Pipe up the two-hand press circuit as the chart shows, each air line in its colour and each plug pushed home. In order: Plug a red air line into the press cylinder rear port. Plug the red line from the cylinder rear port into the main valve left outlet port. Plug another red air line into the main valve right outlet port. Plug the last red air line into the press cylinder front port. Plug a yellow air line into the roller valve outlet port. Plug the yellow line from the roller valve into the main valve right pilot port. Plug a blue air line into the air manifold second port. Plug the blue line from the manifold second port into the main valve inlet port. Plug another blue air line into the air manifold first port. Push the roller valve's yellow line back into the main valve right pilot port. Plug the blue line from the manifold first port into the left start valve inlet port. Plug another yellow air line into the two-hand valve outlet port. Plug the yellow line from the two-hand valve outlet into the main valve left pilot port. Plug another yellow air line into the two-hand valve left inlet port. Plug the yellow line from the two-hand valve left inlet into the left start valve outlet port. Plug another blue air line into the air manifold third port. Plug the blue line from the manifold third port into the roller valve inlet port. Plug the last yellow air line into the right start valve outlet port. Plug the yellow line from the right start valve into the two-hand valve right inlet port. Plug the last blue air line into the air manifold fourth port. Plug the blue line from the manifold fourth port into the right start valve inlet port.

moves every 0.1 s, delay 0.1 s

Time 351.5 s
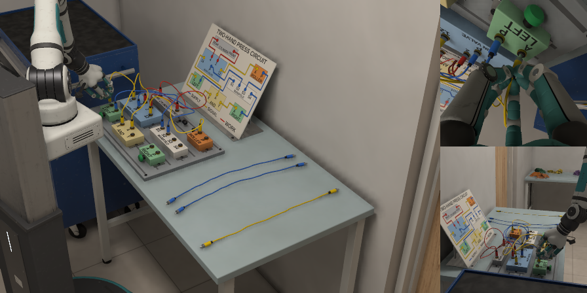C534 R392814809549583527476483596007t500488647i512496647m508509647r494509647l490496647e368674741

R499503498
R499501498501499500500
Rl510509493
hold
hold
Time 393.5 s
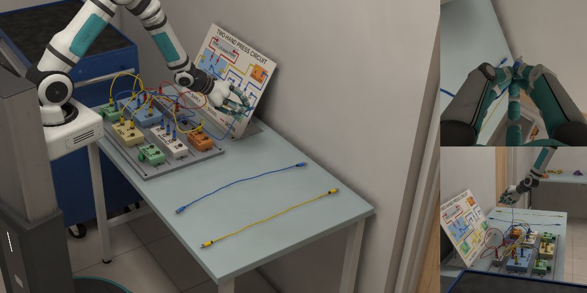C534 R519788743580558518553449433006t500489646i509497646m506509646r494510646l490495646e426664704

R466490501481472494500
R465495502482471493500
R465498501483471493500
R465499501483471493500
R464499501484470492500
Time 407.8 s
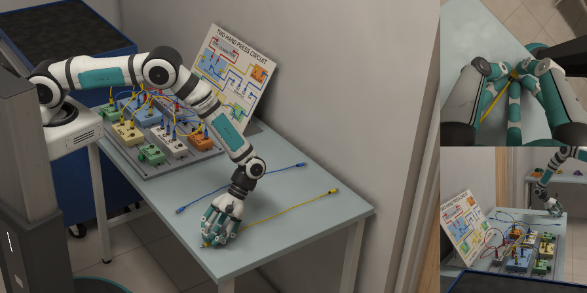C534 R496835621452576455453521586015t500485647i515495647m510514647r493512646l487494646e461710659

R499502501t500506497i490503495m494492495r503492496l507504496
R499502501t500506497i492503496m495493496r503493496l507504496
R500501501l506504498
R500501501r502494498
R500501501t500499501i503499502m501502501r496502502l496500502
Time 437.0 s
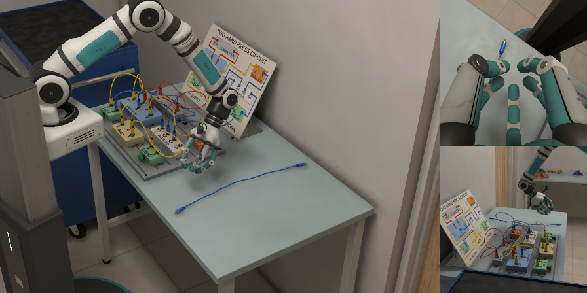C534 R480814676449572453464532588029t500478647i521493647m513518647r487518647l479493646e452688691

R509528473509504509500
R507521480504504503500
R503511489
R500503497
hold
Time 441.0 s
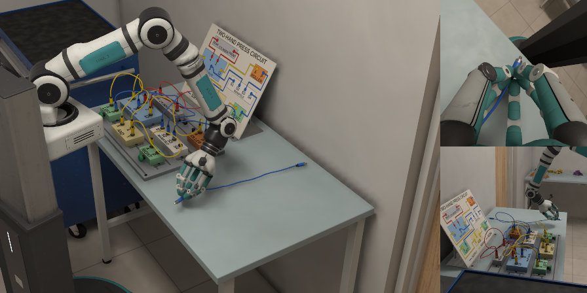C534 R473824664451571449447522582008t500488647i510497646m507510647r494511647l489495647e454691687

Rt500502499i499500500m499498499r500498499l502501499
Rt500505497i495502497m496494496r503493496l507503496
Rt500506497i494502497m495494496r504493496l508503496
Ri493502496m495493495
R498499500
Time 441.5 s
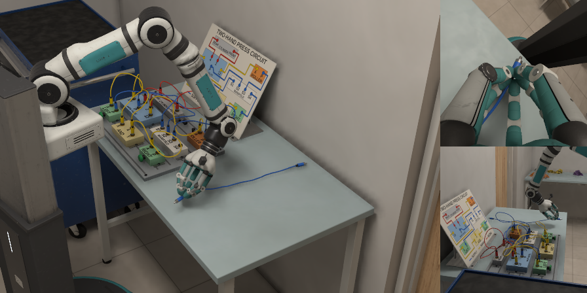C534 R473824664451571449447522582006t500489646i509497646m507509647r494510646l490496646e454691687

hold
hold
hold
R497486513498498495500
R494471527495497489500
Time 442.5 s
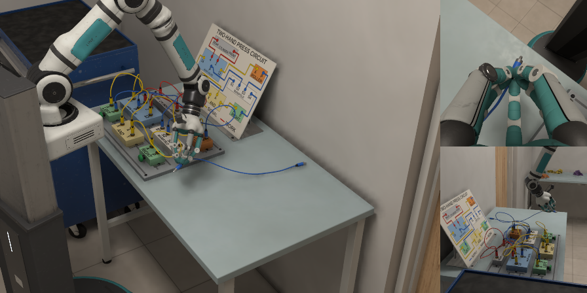C534 R470801687489576436476560576006t500489647i509497646m507509646r495510646l490496647e430666701

R493468532502511466500
R493471534507511466500
R493475536510511467500
R492482539513511469500
R492489542516512471500
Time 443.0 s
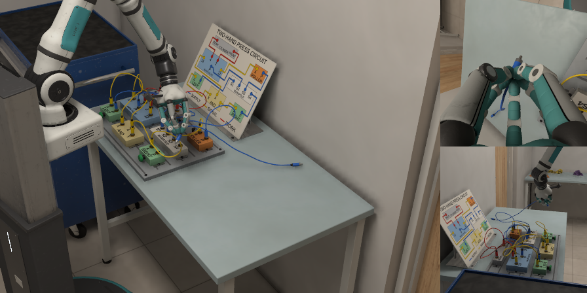C534 R467787707528579445529547583006t500489647i509497646m507509646r495510646l490496647e408653702

R492498544518512474500
R492507544519513478500
R493520541520515481500
R495532537519516484500
R496540530516515488500
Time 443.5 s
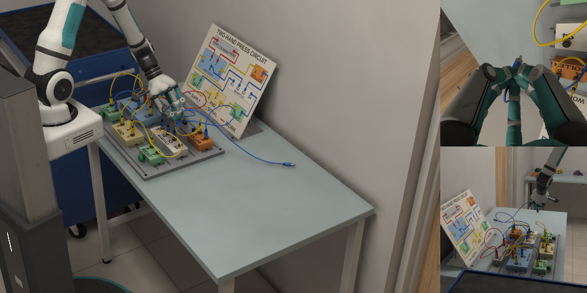C534 R464794732549579462562500578006t500489647i509497646m507509646r495510646l490496647e405657713

R497542523514513492500
R497536516508508496500
R498527510503503499500t500501500i500500501m499500500r499498500l501501500
R499515505r499498501
hold
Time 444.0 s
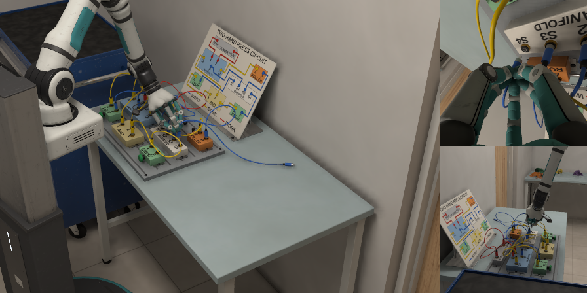C534 R463811741550579465571485569008t500488647i510497647m507510647r494511647l488496648e410669727

Rm499498499l502502498
Rr500496499l503502498
Rm498497499r500496498l504503498
Rl504503498
R501499498m498496499r501495498
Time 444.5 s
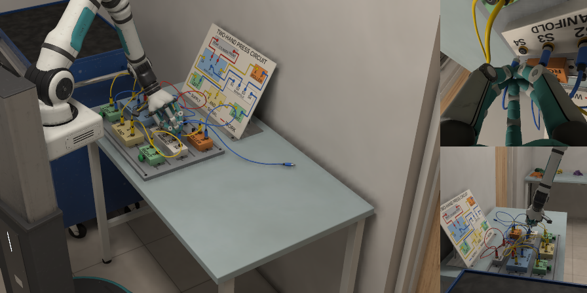C534 R463811741550579466571485569008t500488648i511497647m507510648r493510648l488496648e410668727

Ri499500499m498496498l505503497
R501500498r501495497
Rr501494497l505504497
Rm498496498l505504497
Rr501494497l506504497
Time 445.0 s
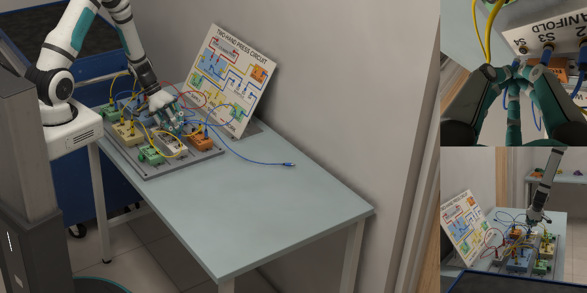C534 R463811741550580466571485569007t500488648i511496647m507509647r494510647l489496647e410669727

hold
R500499498500497500500m497496497l506504496
R500499497501491500500r501493496l506505496
R499499496502486500500
R499499495502484500500l507505496
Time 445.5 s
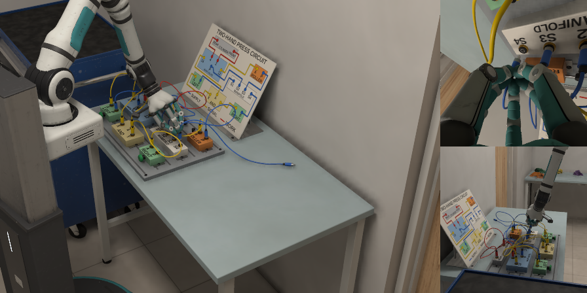C534 R463811740554580473562484577007t500488648i511496647m506509647r494510647l489496647e409667725

R499499495501484500500
R500499496502484500500r501492496
R500499496502484500500m499499499l507505496
R500498495502484500500m499500500
R500499495502484500500
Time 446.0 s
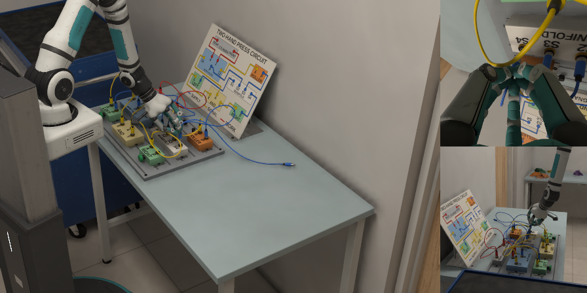C534 R463811739559580493536482592007t500488648i511496647m507509647r494510647l490496647e410663720

R500499495502484500500r501491496l507506496
R501499495502484500500
R501499495502484500500
R500499496501487500500l507506495
R500499498501493500500r501490495
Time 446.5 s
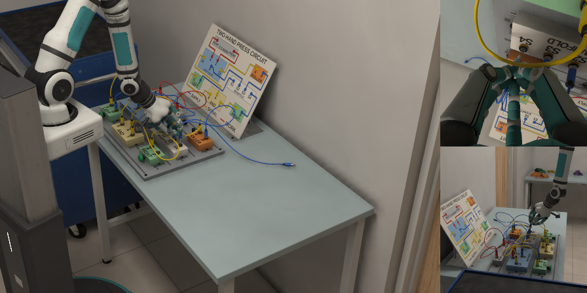C534 R463811738558581512509479597008t500488648i511496647m507510648r494510647l490496647e413661714

Rl508506495
hold
Rr501489495
hold
R500501499500500498500
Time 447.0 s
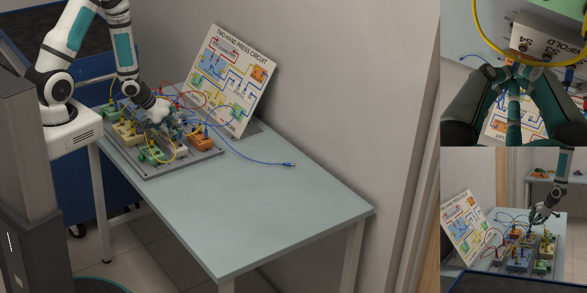C534 R463811738558581514507479597007t500488648i511496647m507510648r494509647l490496647e413661714

R500506499502500493500l508507495
R499509500504500489500
R499506500r501489495
Rr501488494l508507494
R500499498501501499500i498501499
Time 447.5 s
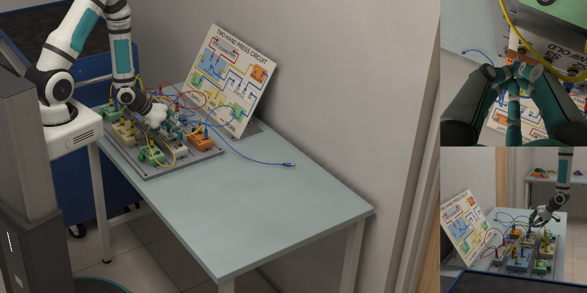C534 R464814738566573516504475597007t500488648i511496647m507510648r494509647l490496647e416666720

hold
R500499499500500500500r501488494
Ri497501499l508508494
hold
hold
R500499498499496502500r501487494
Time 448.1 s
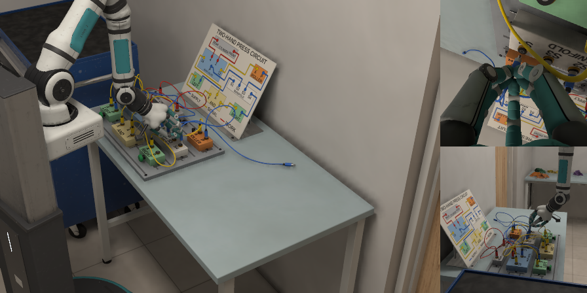C534 R463814738566573516505475597007t500488648i511497647m507510648r494509647l490496647e415667720

R499498496497491505500
R499498495496489506500i497501498
R499498495495489506500i498500499l508509494
R502501499497493504500i499500499
R504505502
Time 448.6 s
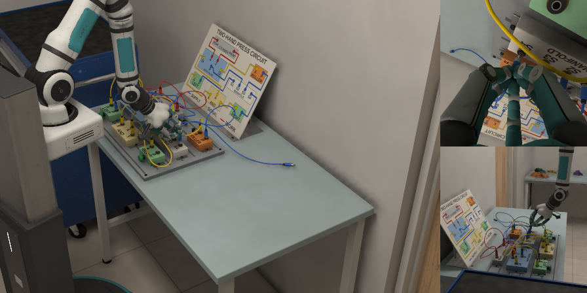C534 R463813737557580521491481598007t500488648i511497647m507510648r494509647l490496647e417663713

R503506502r501487493
R500504500
R499503498500500501500
Rl508509494
Rr501486493l509509494
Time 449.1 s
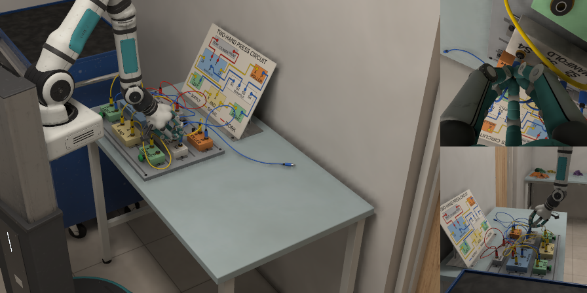C534 R464816738556580521490481598007t500488648i511496647m507510648r494509647l490496647e419664714

R499501498500500500500
hold
Rl509510494
R500501499499500502500
R500501498497500507500r501485493
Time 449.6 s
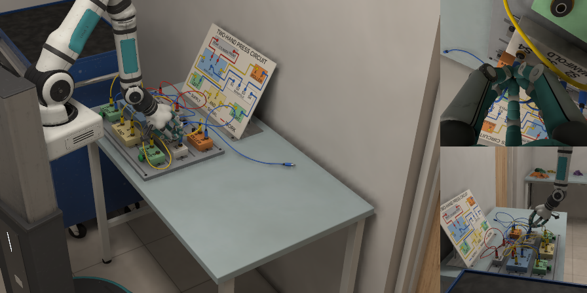C534 R464816738555580521490481598007t500488648i511496647m507510648r494509647l490496647e419664714

R501500498495500513500
R501500498494500516500r502485492
R500501498495500515500l510510493
R499504499497500509500
R498507499r502484492
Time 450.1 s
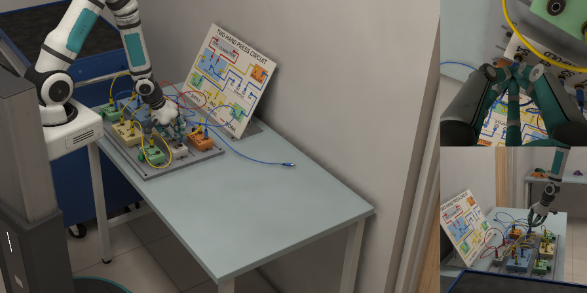C534 R464815738537592514493487599008t500488648i511497647m507510648r493509647l489497647e418661708

R497509498
R497511497
R497513497r503484491l511510492
R497514497r503483491
R497513497
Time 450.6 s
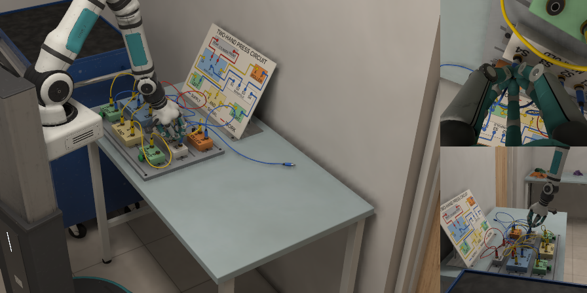C534 R465816738538591515493487599008t500488648i511497647m507510648r493510647l489496647e419661709

R497511497
R496507498l512510492
R496503498r504482491
R498501498l513511492
R499500498
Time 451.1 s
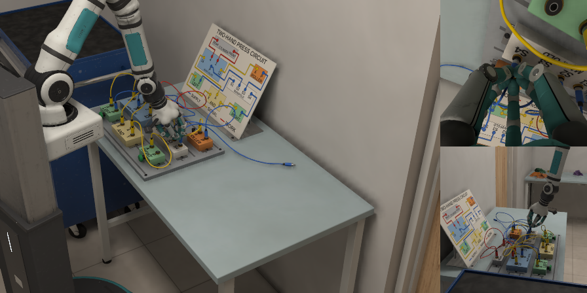C534 R464815738537592514493488599007t500488648i511497647m507510648r493509647l489496647e418661709

R499500498
hold
Rr503483490
hold
Rl512512491
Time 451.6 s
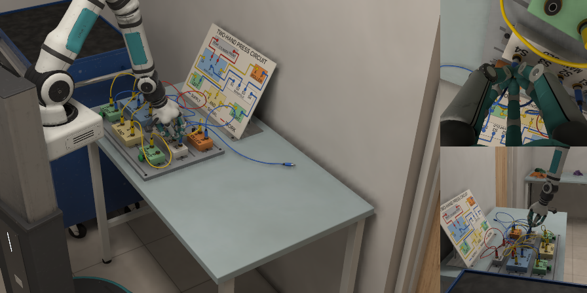C534 R464815738536592514493488599007t500488648i511496647m507510648r494509647l490496647e418661708

R499503499
R499505499r503482490
R499507498l511512491
R499510498
R498513498
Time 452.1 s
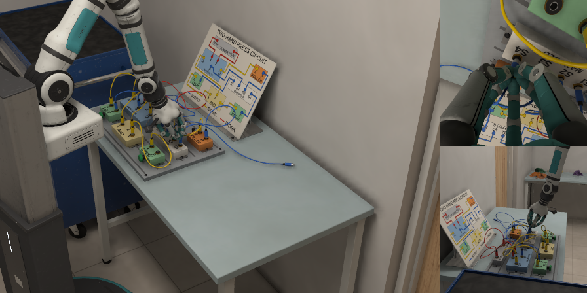C534 R464815738537592514493487599007t500488648i511496647m507510648r494509647l490496647e418661709

R498515499r503482490l512513491
R499513499r502482490
R498512499
R497512498l511514492
R498512497
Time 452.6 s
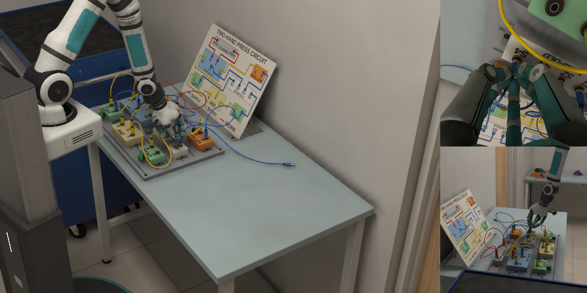C534 R464817738538592514493487599007t500488648i511496647m508510648r494509646l490495646e419662710

hold
R500512497l511514492
Rl511515492
R499512498
R499509499
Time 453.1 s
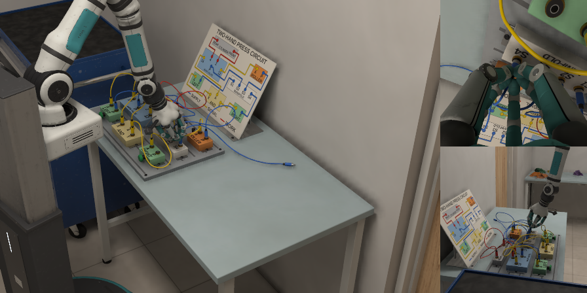C534 R464817738538592515493487599007t500488648i511496647m507510648r494509646l490496646e419662710

R499504499
R499500499
R499498499r502481490
R500497499l511515491
Rr501481490
